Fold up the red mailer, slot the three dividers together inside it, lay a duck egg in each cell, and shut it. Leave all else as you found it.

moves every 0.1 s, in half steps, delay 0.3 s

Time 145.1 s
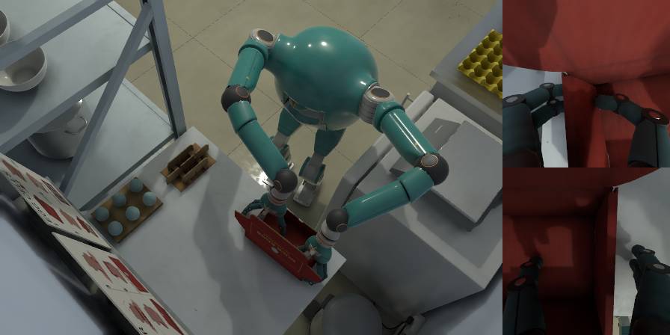C563 R523835369481596480421497561126t500425645i512574646m488574647e499771445 L553837327463580453437515576026t500520623i512475631m488480629e639766385

L509512491496502496500t500497504i500507497m500504500
L509510489492510493500t500491501i500514494m500510497
L511512487491518489500t500485497i500519491m500515494
L509514485491522483500t500484495
Lt500484494m500512493
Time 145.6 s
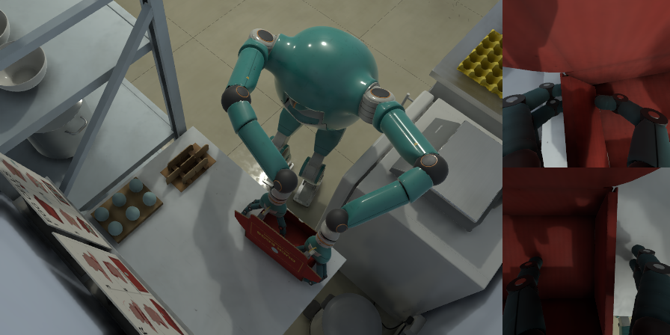C563 R523835369481596480421497561126t500424645i512574646m488574647e499771445 L553837328464580453438517577025t500519623i512475631m488480629e638766385

L507514490502498498500t500485495i500519491m500510495
L502508500505484510500t500489496i500516493m500507498
L502508502507474518500t500488496m500508498
L502508502505478516500t500488494i500517492m500510496e506500502
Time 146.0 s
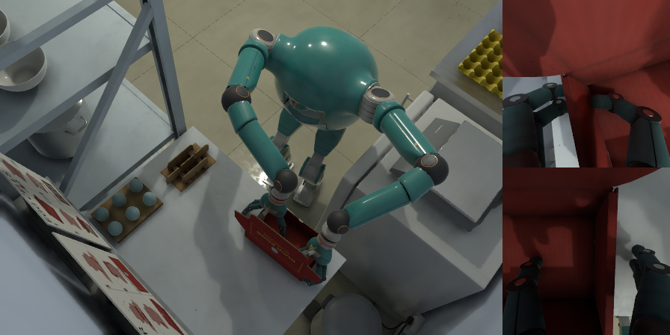C563 R523835369481596480421497561126t500425645i512574646m488574647e499771445 L554838326464581453449525582011t500512623i512480629m488489626e639766385

L502508500503488508500t500487493i500517492m500513494
hold
hold
Lt500486491i500517492m500515493
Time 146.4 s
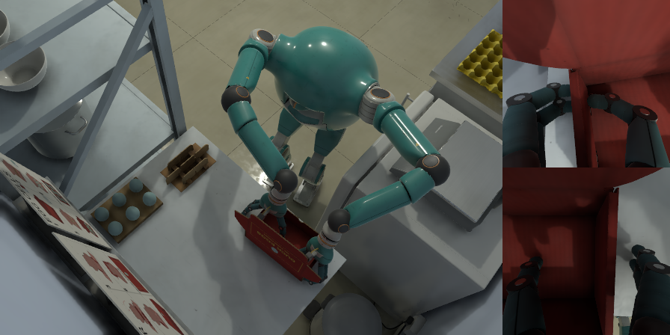C563 R523835369481596480421497561126t500425645i512574646m488574647e499771445 L555837327463579451435516575007t500510625i512483630m488488628e640766385

hold
hold
Rt500509504
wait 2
Lt500485489
Rt500508503 Lt500488491i500514493m500512494
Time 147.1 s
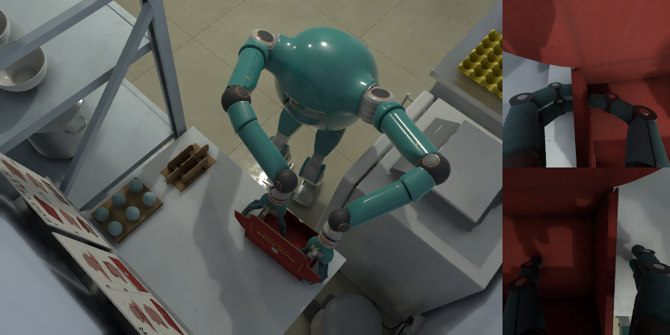C563 R523835369481596480421497561126t500425646i512574646m488574647e499771445 L555837327463579451434515574007t500510625i512484631m488488629e640766385

Lt500491494i500511495m500509496
L500508498498496504500t500494496i500508497m500507498
L500506496493490514500t500495497i500506498m500505499
L500504494491486521500t500496498i500505499m500504499
Rt500507502 L500500494490484523500t500497498i500504498m500503499
L500498494490484523500t500498499i500503499
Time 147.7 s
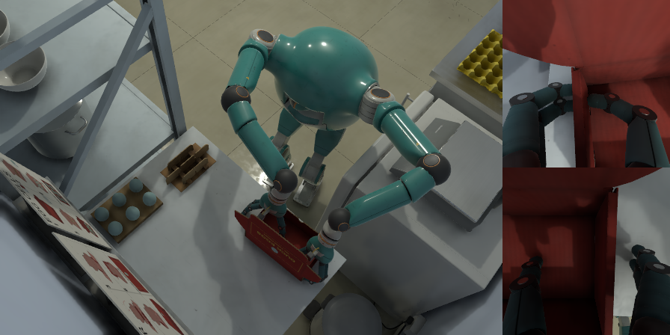C563 R523835369481596480421497561126t500425646i512574646m488574647e499771445 L555837327462577449432514572006t500510625i512484631m488488630e640766385

L501496492490484525500i500501499
L498496494491488519500t500499500m500502500
L500500496493492512500t500497499i500501500m500504499
Li500503498m500503500
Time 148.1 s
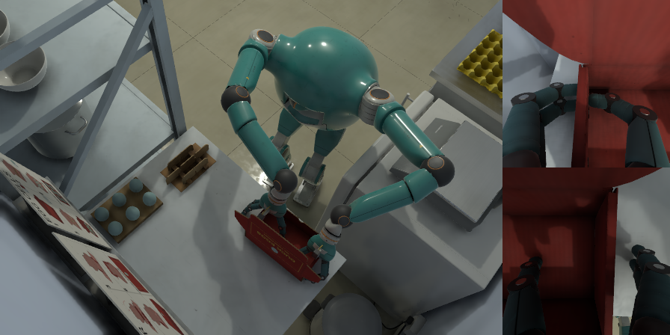C563 R523835369481596480421497561126t500424645i512574646m488574647e499771445 L555836326456567439423507563006t500510626i512486631m488488630e645769386

Lt500497499
hold
L500510496
L500516496i500502500
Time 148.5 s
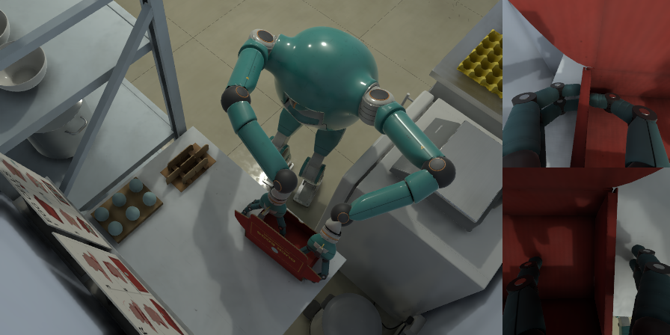C563 R523835369481596480421497561126t500424645i512574646m488574647e499771445 L554835326455562436420503560006t500511627i512487630m488488631e646771386

Rt500508503 L500522496498500502500
L500528496
L502528496t500499501i500502499m500504498
hold
hold
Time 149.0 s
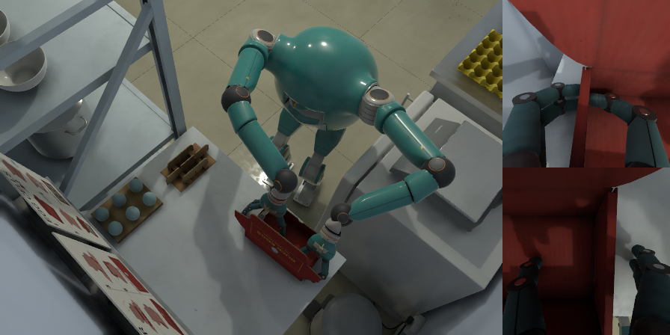C563 R523835369480596480421497561126t500424645i512574646m488574647e499771445 L554835326455563436420504560006t500510627i512487631m488488631e646771386

L502530494
L502532494
hold
Rt500509503 L502532494
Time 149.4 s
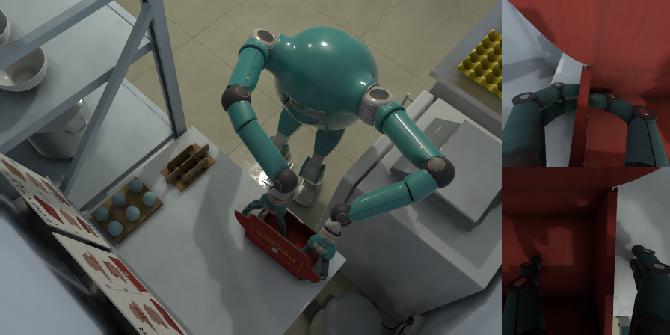C563 R523835369480596480421497561126t500424645i512574646m488574647e499771445 L554836326456563436420504560006t500510627i512487630m488488631e646771385

hold
Rt500509504
hold
hold
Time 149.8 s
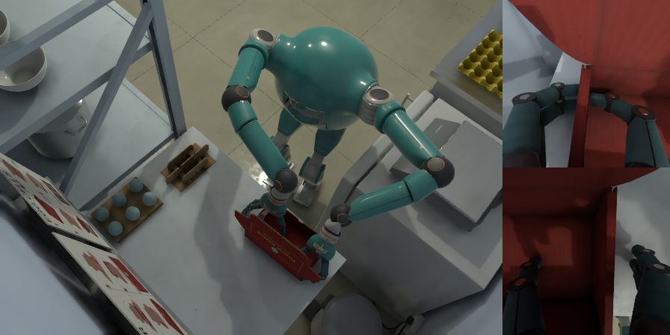C563 R523835369480596480421497562126t500424645i512574646m488574647e499772445 L554836326456564437420504560006t500510628i512487630m488488631e645771385

L502526494i500501499m500502499
L502520494t500500499i500501500m500501500
Rt500509503 L502512494t500502500i500499500m500499500
L502504494t500503500i500497500m500497500
L502498494t500504500i500496500m500496500
L500494494e506498502
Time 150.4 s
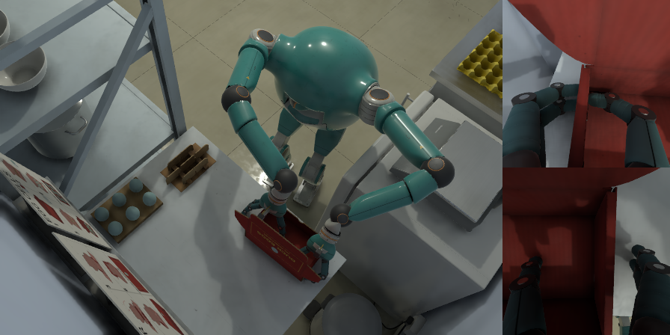C563 R523835369480596480421497561126t500424646i512574646m488574647e499771445 L554836326456564437420504560007t500510628i512487630m488487631e645771385

L500494496t500504501i500499500
Rt500508503
hold
Lt500502501
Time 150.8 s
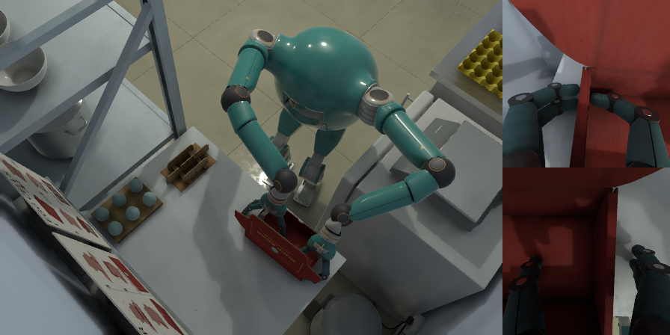C563 R523835369481596480421497561126t500425646i512574646m488574647e499771445 L555835325455563436420504560014t500514628i512483631m488484631e646771386

hold
hold
L498496496504506502500
L496486496508510503500
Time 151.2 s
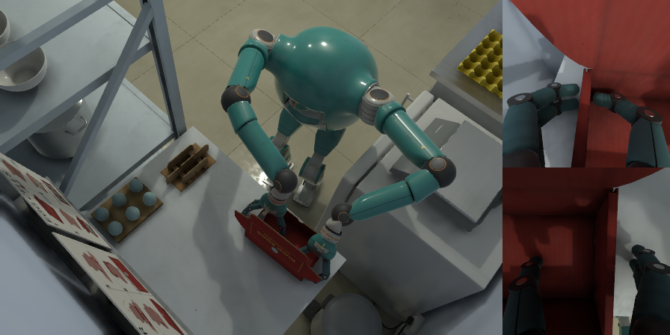C563 R523835369481596480421497561126t500425646i512574646m488574647e499771445 L555835325455561435420503560018t500518629i512483631m488483631e647771386

L500466500510508499500
Rt500507502 L506450504513504493500
L511440511517500487500
L513438519521500481500
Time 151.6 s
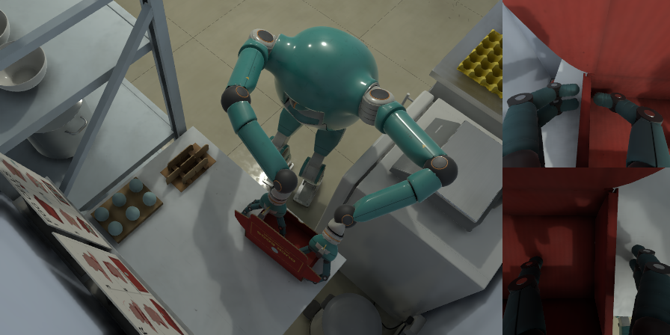C563 R523835369481596480421497561126t500425646i512574646m488574647e499771445 L554832325451563440422500563018t500518629i512483631m488483631e647770387

L514442529525500480500
L517448539525500480500
Rt500508503 L521458547525500480500
L523466550525500480500e494492502
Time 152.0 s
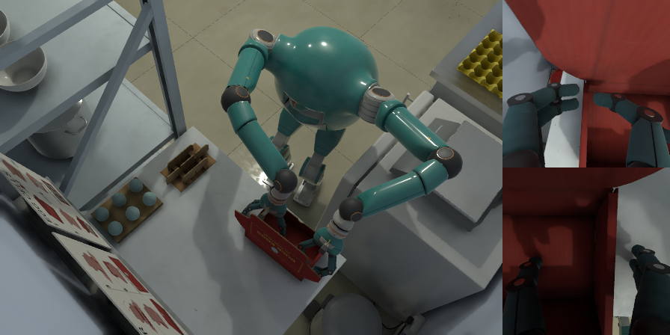C563 R523835369481596480421497561126t500424645i512574646m488574647e499771445 L557819329458575449423500564018t500518629i512483631m488483631e648764389

L523470552525500480500e494496500
L525474550525500480500
L517480539519500483500
Rt500508504 L510488527513500489500
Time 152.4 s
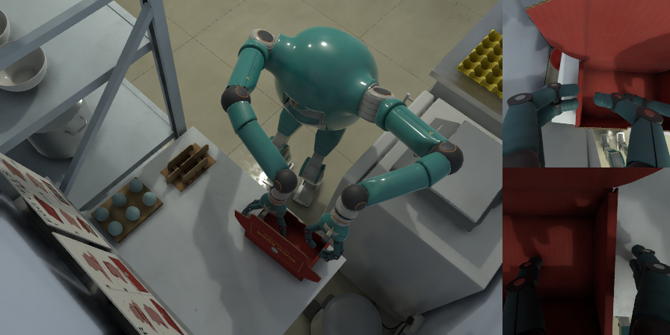C563 R523835369481596480421497561126t500424645i512574646m488574647e499771445 L562810340470589464423500564018t500518629i512483631m488483631e648760391

Rt500509504 L505496512
hold
hold
hold
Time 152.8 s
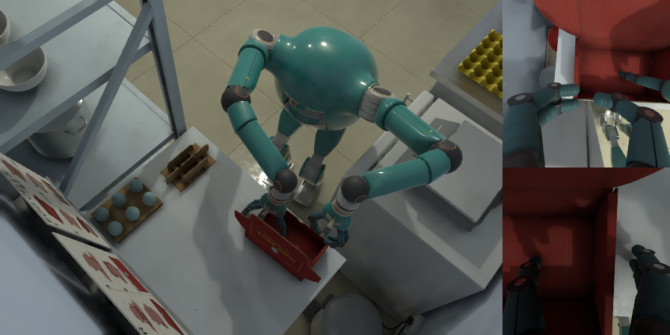C563 R523835369481596480421497561126t500424645i512574646m488574647e499771445 L566806348480595476423500564018t500518629i512483631m488483631e646758391

Rt500508503
hold
Lt500502503i500498503m500498502
Lt500513511i500486511m500486510
Lt500532517i500465517m500466517
Lt500545513i500456513m500456513
Rt500507502 Lt500541505i500462505m500462505
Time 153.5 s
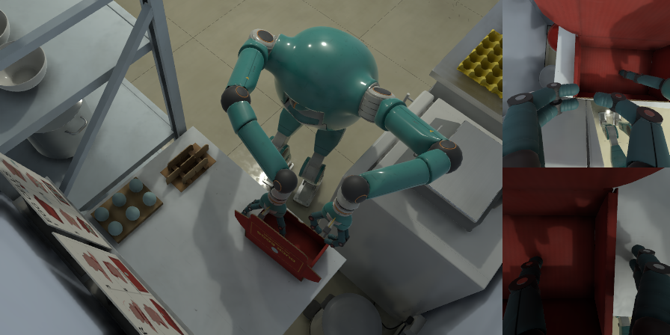C563 R523835369481596480421497561126t500424646i512574646m488574647e499771445 L566806348480595476423500564021t500520631i512482633m488482633e646758391

Lt500526499
Lt500513498i500487498m500487498
hold
hold
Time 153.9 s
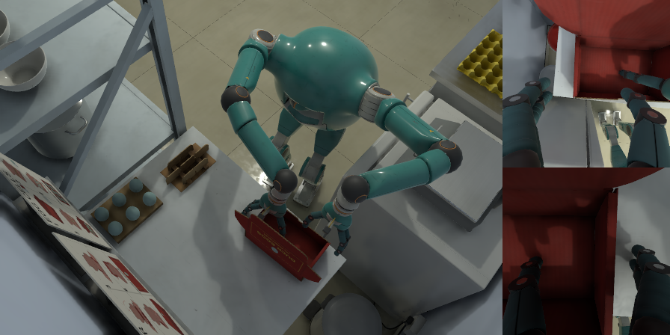C563 R523835369481596480421497561126t500424645i512574646m488574647e499771445 L566806348480595476423500564114t500567647i512435648m488435648e646758391

Rt500508503
R498508502506504506500t500511501i500491500m500491500 Lt500491500i500508500m500508500
R504490502506510506500t500514501i500488500m500488500 Lt500488500i500512500m500512500
R506468504506510506500i500489500m500489500 Lt500489500i500511500m500511500
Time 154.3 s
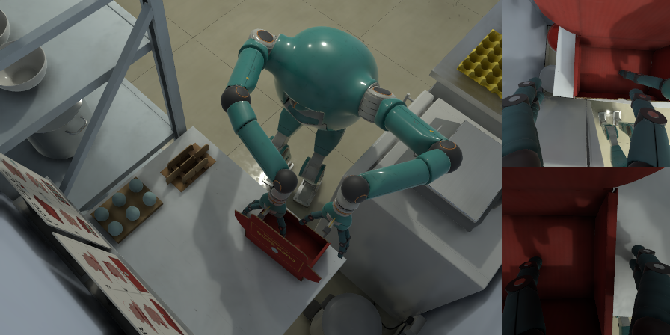C563 R523835369481596480421497561126t500424645i512574646m488574647e499771445 L566806348480595476423500564126t500575645i512427647m488427647e646758391

R506446506t500509500i500489500m500489500 Lt500491499i500510499m500510499
R505430510500502504500t500506500i500489500m500489500 Lt500493500i500510500m500511500
R505424512496500502500t500506500i500489500m500489500 Lt500494500i500511500m500511500
R510418527500490500500t500506500i500489500m500489500 Lt500494500i500512500m500512500
